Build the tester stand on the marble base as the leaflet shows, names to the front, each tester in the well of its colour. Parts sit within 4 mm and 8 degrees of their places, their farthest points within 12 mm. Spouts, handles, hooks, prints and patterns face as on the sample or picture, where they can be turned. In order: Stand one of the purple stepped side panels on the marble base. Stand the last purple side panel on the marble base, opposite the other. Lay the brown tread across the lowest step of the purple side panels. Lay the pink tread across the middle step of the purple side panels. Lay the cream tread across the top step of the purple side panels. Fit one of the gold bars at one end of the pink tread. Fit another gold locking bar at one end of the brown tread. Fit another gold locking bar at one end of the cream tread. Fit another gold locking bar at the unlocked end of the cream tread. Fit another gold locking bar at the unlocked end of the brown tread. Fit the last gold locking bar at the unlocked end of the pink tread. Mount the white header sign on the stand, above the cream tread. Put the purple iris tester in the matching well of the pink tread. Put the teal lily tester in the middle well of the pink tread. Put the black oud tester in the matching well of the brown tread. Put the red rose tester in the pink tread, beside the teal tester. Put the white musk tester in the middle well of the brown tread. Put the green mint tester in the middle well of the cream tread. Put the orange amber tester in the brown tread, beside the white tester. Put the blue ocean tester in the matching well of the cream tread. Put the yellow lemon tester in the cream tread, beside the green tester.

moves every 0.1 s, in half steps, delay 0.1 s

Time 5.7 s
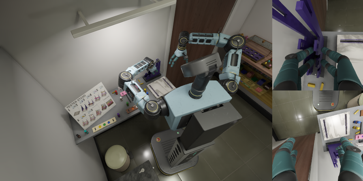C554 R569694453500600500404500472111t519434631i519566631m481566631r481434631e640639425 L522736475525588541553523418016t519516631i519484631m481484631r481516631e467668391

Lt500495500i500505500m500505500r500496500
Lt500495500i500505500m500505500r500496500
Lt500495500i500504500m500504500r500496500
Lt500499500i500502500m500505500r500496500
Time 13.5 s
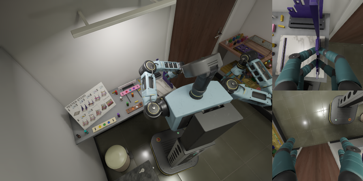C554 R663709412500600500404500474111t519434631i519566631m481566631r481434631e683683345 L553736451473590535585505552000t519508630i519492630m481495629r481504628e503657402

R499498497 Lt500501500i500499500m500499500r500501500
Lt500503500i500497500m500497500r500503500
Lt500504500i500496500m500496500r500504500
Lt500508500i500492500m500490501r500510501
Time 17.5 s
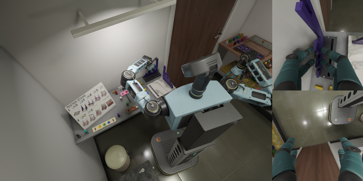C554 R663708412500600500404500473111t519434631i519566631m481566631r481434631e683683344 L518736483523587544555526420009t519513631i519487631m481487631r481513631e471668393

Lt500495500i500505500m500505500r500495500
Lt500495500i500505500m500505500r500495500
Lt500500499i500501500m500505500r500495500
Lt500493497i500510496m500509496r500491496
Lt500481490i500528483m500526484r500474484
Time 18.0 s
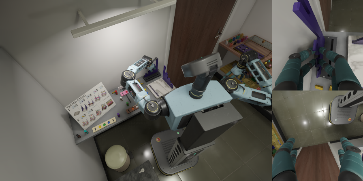C554 R663708412500600500404500473111t519434631i519566631m481566631r481434631e683683344 L518736483523587544555526420004t519510631i519490632m481491632r481509632e471668393

Lt500471481i500540468m500539469r500461468
Lt500470479i500542463m500541464r500460465
Lm500540465r500464470
Lt500472481r500465471
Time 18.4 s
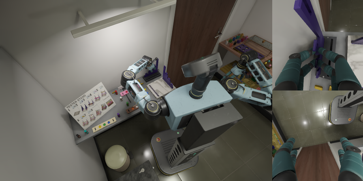C554 R663708412500600500404500474111t519434631i519566631m481566631r481434631e683683344 L518737482523587543555525420000t519507630i519491631m481493630r481504629e471669393

hold
hold
L496492498496504498500
L496486498491508495500
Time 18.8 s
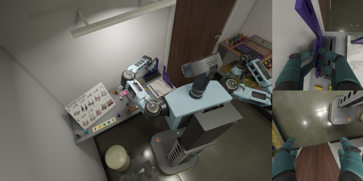C554 R663708412500600500404500473111t519434631i519566631m481566631r481434631e683683344 L518737482524587542554524420000t519507630i519492631m481493630r481504629e471669393

L497484496488510494500
L500482496488510494500
L500484496486512493500
L501480494488510494500
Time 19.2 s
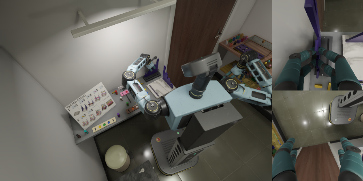C554 R663708412500600500404500473111t519434631i519566631m481566631r481434631e683683344 L518734482531590532549514414000t519508630i519492630m481495629r481504628e472670394

L503472486491502495500i500541465m500537468r500466473
L507464474495490497500
L504460457496464498500e466448475
L501466437496440498500e454434463
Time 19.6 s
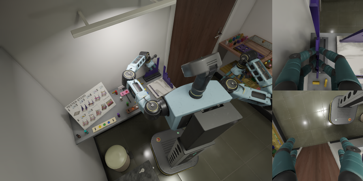C554 R663709412500600500404500473111t519434631i519566631m481566631r481434631e683683344 L519729478531590530554509416000t519508630i519492630m481495629r481504629e470666393

L498474413497420496500
L497484393498410495500
L499492377497406494500
L500498371497406494500
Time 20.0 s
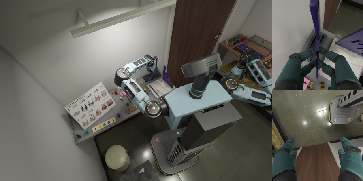C554 R663708412499600500404499474111t519434631i519566631m481566631r481434631e683683344 L519726464517590540586507449000t519508630i519492630m481495629r481504629e464656386

L500502376497406494500
L500506387498406495500
L501510403500406496500e520476508
L502510418500410496500e528484519
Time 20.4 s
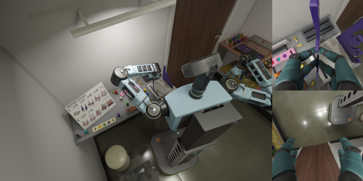C554 R663708412500600500404500474111t519434631i519566631m481566631r481434631e683683345 L518727440493590542599502512000t519508630i519492630m481495629r481504628e462646381

L503508438500426496500e530488520
L503506456499446497500e525494517
L500504475500468500500e516500513
hold
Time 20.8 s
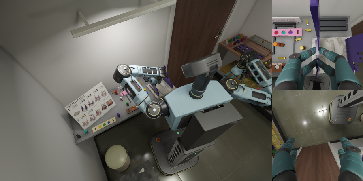C554 R663709412500600500404500474111t519434631i519566631m481566631r481434631e683683345 L519728432480591537588500548000t519508630i519492630m481495629r481504629e466645384

hold
Lt499471480i500541464r500467474
hold
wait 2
L500506500497496505500
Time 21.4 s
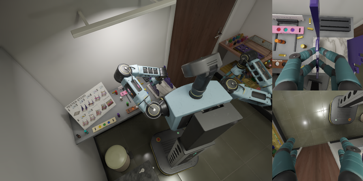C554 R663709412500600500404500473111t519434631i519566631m481566631r481434631e683683345 L519728431479591537587500549000t519508630i519493630m481495629r481504629e467645384

L501514503497494510500
L502518501497494510500
L502518501
L499516497
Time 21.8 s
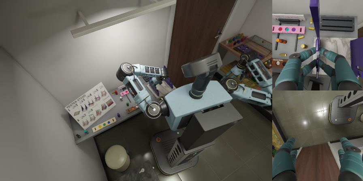C554 R663709413500600500404500473111t519434631i519566631m481566631r481434631e683683345 L519731432473590534585506552000t519508630i519493630m481495629r481504629e470646388

L497518496
L497520496
L499524497r500467475
L499530497
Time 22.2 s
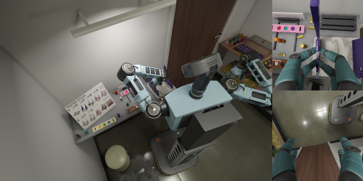C554 R663708412500600500404500474111t519434631i519566631m481566631r481434631e683683345 L519734432473590535585505552000t519508630i519493630m481495629r481504628e471648389

L499532497
L496526498
Lr500468476
L497516496t500471480i500540466m500537468r500464469
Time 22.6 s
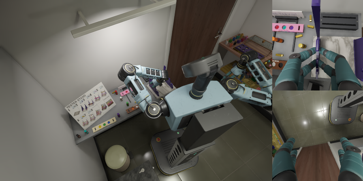C554 R663709412499600500404500473111t519434631i519566631m481566631r481434631e683682345 L519736432473590535585505552000t519508630i519493630m481495629r481504628e471649390

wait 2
L497506496
L497498496t500477486i500533477m500530478r500471479
L497496496t500492496i500512494m500511494r500489494
Lt500501500i500499500m500499500r500501500
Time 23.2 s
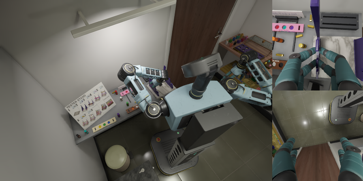C554 R663709412500600500404500473111t519434631i519566631m481566631r481434631e683683345 L519736432473590534585506552000t519508630i519492630m481495629r481504628e471649389

Lt500503500i500497500m500497500r500503500
Lt500504500i500496500m500496500r500504500
Lt500508500i500492500m500490500r500511501
Lm500489501r500513502
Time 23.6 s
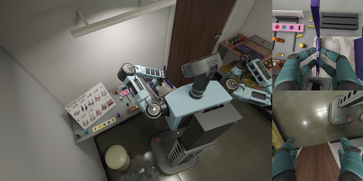C554 R663708412500600500404500473111t519434631i519566631m481566631r481434631e683683345 L519736432473590534585506552011t519514630i519487630m481489630r481509629e471649389

Lm500493501r500514502
L499496497m500497501r500506501
L506478489r500501501
L510458480
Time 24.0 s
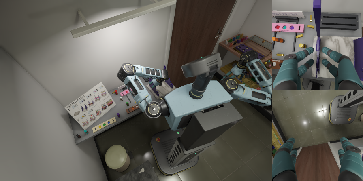C554 R663708412500600500404500473111t519434631i519566631m481566631r481434631e683683345 L519735431473590534585506552020t519518631i519482631m481482631r481520631e471648389

L513446475500496500500
L507450470498490499500t500507501i500492501m500493500r500506500
L487470460494472495500t500513501i500487501m500487500r500512500e489480483
L464492447490450488500
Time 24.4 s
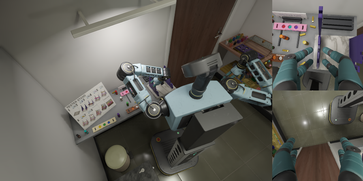C554 R663709412499600500404499474111t519434631i519566631m481566631r481434631e683683345 L520726426472591532582505558032t519525631i519476631m481476631r481524631e470644386

L438518438487428482500i500493500m500493500
L420536429484414478500
L403550422486408475500
L396554419489406474500
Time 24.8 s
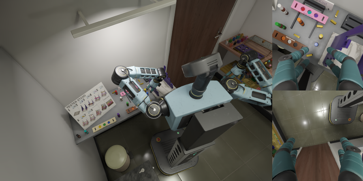C554 R663709412499600500404499473111t519434631i519566631m481566631r481434631e683683345 L510730416473595514552503585045t519531632i519470631m481470631r481531631e462646381

L392558417494404472500
L394558418499404472500e404586351
L402554424503408472500e422596333
L414548432506414476500e447588333
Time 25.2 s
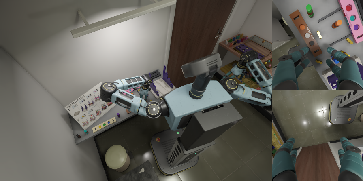C554 R663708412499600500404499473111t519434631i519566631m481566631r481434631e683683345 L489741400490599498489500599046t519531631i519469631m481470631r481531631e441662353

L433534447505428482500e476560365
L454524463504446488500
L476512481503470495500
L490506493
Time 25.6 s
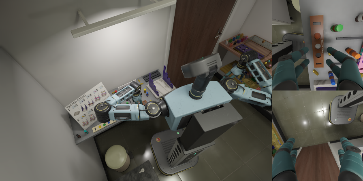C554 R663708412500600500404500474111t519434631i519566631m481566631r481434631e683683345 L480746393500600500456500590046t519531631i519469631m481470631r481531631e438669335

hold
hold
hold
hold
hold
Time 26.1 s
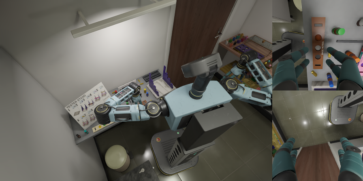C554 R663708412500600500404500473111t519434631i519566631m481566631r481434631e683683345 L480746393500600500453500588046t519531631i519469631m481470631r481531631e438670332

hold
hold
L500500500
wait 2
L501500498
hold
L501508498
L500522500501500498500
L498538499
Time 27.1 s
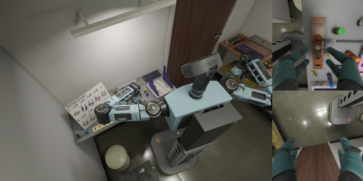C554 R663708412500600500404500473111t519434631i519566631m481566631r481434631e683683345 L480747393500600500453500588046t519531631i519469631m481470631r481531631e438670333

L498546499
L501546498
L501542498e502514513
L501532498
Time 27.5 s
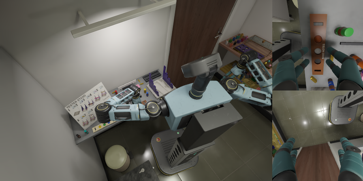C554 R663708412500600500404500473111t519434631i519566631m481566631r481434631e683683345 L480755393501600500453500588046t519531631i519469631m481470631r481531631e438672336

L501520498
L498510499
hold
hold
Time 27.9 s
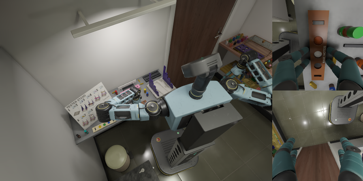C554 R663708412500600500404500473111t519434631i519566631m481566631r481434631e683683345 L480759393500600500453500588045t519531631i519469631m481470631r481531631e438673336

Lt500495500i500505500m500505500r500495500
hold
Lt500495500m500505500r500495500
Lt500494500i500505500m500501500r500494500
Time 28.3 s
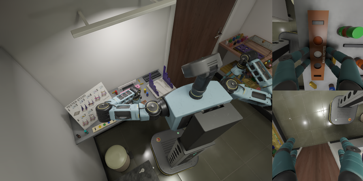C554 R663708412500600500404500474111t519434631i519566631m481566631r481434631e683683345 L480758393500600500453500589041t519528631i519471631m481473631r481528631e438673336

Li500505500r500499500
Lt500499500i500501500r500499500
Lt500496499i500506499m500507499r500493499
Lt500493498i500511497m500512497r500489497
hold
Lm500510498
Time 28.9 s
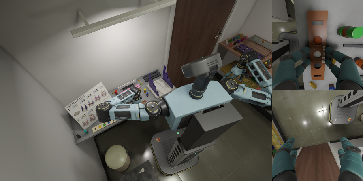C554 R663708412500600500404500473111t519434631i519566631m481566631r481434631e683683345 L480759393500600501453500589037t519526631i519473631m481474631r481527631e438673336

Li500509498
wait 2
L501496498
L501488498
L501478498
L499476497
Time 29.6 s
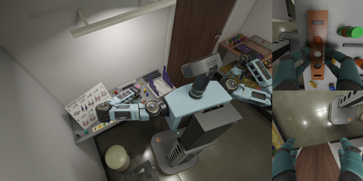C554 R663708412500600500404500473111t519434631i519566631m481566631r481434631e683683345 L480757393501600500453500588037t519526631i519473631m481474631r481527631e438673336

L499482497
hold
hold
hold
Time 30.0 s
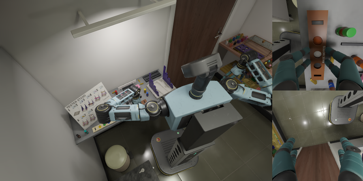C554 R663708412500600500404500473111t519434631i519566631m481566631r481434631e683683345 L480755393501600500453500588037t519526631i519473631m481474631r481527631e438673334

L508476502500508500500
L517450507500518500500
L534422518500538500500
L550404526500558500500
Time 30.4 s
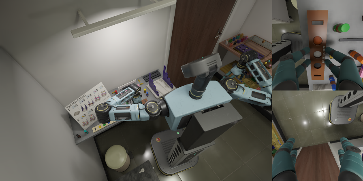C554 R663708412500600500404500473111t519434631i519566631m481566631r481434631e683683345 L482747394501600500463500593037t519526631i519473631m481474631r481527631e438671335

L564394533500576500500
L571390537500588500500e510450575
L577394538500596500500e520446587
L579402539500600500500e528444589
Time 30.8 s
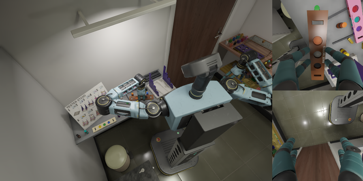C554 R663708412500600500404500473111t519434631i519566631m481566631r481434631e683682345 L494728401500600500514500599037t519526631i519473631m481474631r481527631e439663348

L580414537498600499500e533450587
L578424536498600499500e540454584
L576436535499600497500e544464580
L575448533501600498500e545470573
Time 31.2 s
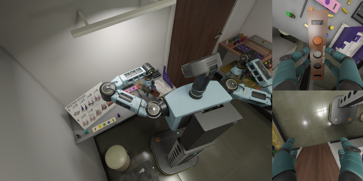C554 R663708412500600500404500473111t519434631i519566631m481566631r481434631e683683345 L509714408500600499570501572037t519526631i519473631m481474631r481527631e446655364

L574464532501600498500e549480571
L572478531501600498500e551486567
L572496531501600498500
L572510531501600498500
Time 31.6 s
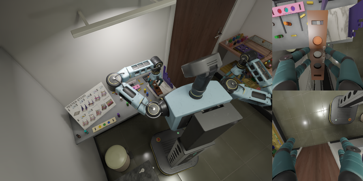C554 R663708412500600500404500474111t519434631i519566631m481566631r481434631e683683345 L522709414499600499599501517037t519526631i519473631m481474631r481527631e456652377

L571528533501600498500
L572542535500600500500
L571562537500600500500
L572580540501598498500
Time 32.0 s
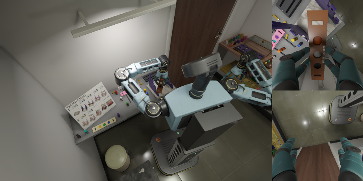C554 R663708412500600500404500473111t519434631i519566631m481566631r481434631e683683345 L535716420498600498589501455037t519526631i519473631m481474631r481527631e467656389

L566592539501590498500
L557592537503578499500e558546539
L542578528503558499500e550532529
L528556519504540497500e534526518
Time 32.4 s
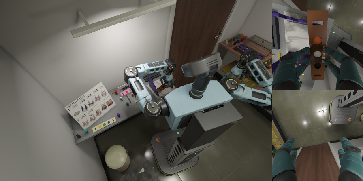C554 R663709413500600500404500473111t519434631i519566631m481566631r481434631e683682344 L547732427498600499557500418037t519526631i519473631m481474631r481527631e479664397

L515532510504522497500
hold
hold
hold
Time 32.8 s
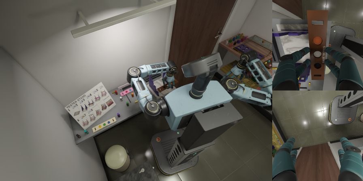C554 R663708412500600500404500474111t519434631i519566631m481566631r481434631e683683345 L549736429499600500548501412037t519526631i519473631m481474631r481527631e481666398

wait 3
L496498498
hold
L497498496
hold
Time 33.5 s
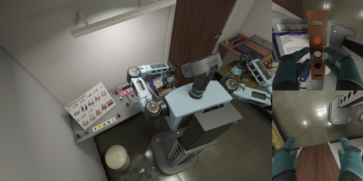C554 R663708412500600500404500473111t519434631i519566631m481566631r481434631e683683345 L548736429499600500549501413037t519526631i519473631m481474631r481527631e480666398

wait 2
L480510494
L463518492
L463522492
L476520494
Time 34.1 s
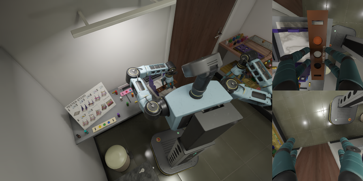C554 R663709412499600500404499473111t519434631i519566631m481566631r481434631e683683345 L545738428499600500549501413037t519526631i519473631m481474631r481527631e476667396

L488520496501500503500
L496520498
L499522497
L499526497
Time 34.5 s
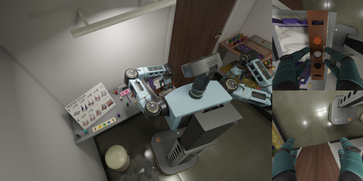C554 R663709412499600500404500473111t519434631i519566631m481566631r481434631e683683345 L543742428498600501549502413037t519526631i519473631m481474631r481527631e476669396

L497528496
L497526496
hold
hold
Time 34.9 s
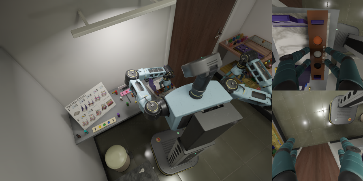C554 R663708412500600500404500474111t519434631i519566631m481566631r481434631e683683345 L543746428498600501549502413037t519526631i519473631m481474631r481527631e477671397

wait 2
L498498499t500496499i500506499m500508498r500493499
Lt500499500i500502500m500503500r500498500
Lt500501500i500499500m500499500r500501500
L499498497t500503500i500497500m500497500r500503500
Lt500504500i500496500m500496500r500503500
hold
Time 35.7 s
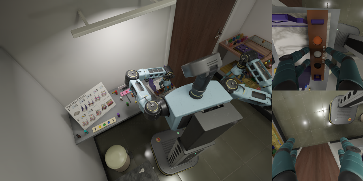C554 R663709412500600500404500473111t519434631i519566631m481566631r481434631e683683345 L542747428498600501549502413042t519529631i519471631m481471631r481529631e477671397

Li500499500r500502500
hold
L499494497
L497476496
L494452490t500501500i500499500m500499500r500501500
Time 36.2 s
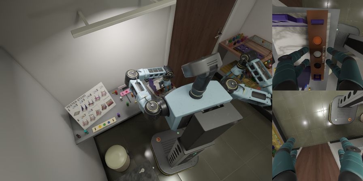C554 R663709412500600500404500473111t519434631i519566631m481566631r481434631e683683345 L543746428498600501549502413046t519531631i519469631m481469631r481531631e476670396

L475430469
L453420448
L420428442
L393446451498502499500
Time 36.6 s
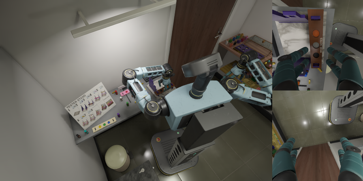C554 R663709412499600500404499473111t519434631i519566631m481566631r481434631e683683345 L537734422498600502549502413047t519532631i519468631m481468631r481531631e467664390

L372468478
L363488503e420496415
L361506524e438504425
L363518537e451510434
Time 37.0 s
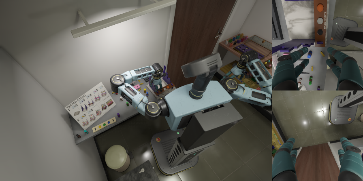C554 R663708412499600500404499473111t519434631i519566631m481566631r481434631e683682345 L515729419499600501548501412047t519532631i519468631m481468631r481532631e451663375

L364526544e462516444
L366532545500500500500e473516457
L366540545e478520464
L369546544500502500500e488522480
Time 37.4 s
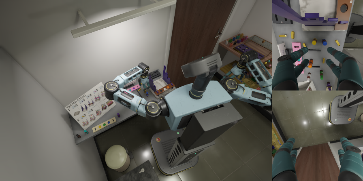C554 R663708412499600500404500474111t519434631i519566631m481566631r481434631e683683345 L494732426499600501548501412047t519532631i519468631m481468631r481532631e446665368

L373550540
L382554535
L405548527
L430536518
